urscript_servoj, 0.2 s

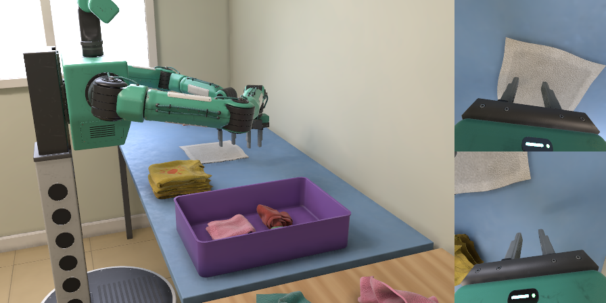R joints 80 18 -87 80 81 -88 -27, 646 -37 104, -1 0 -100, 100 -1 -1, 35. L joints 73 35 -86 96 76 -86 -26, 596 153 57, 0 0 -100, -100 -6 0, 50. Torso joints 634. Base. Camera -58 -1732 740, 31 89 -34, 94 -33 -2
servoj([1.3995, 0.3147, -1.5202, 1.3995, 1.4129, -1.5414, -0.4792]) # right
rq_move(173) # right
servoj([1.2811, 0.6175, -1.4987, 1.6779, 1.3237, -1.4993, -0.4492]) # left
rq_move(140) # left
set_torso([0.634])
set_base([0.000, 0.000, 0.0000])

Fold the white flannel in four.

servoj([1.3878, 0.2544, -1.5259, 1.3534, 1.3993, -1.5303, -0.4631]) # right
servoj([1.2960, 0.6790, -1.5064, 1.6624, 1.3468, -1.4816, -0.5340]) # left
rq_move(161) # left
set_base([0.000, 0.000, -0.0001])
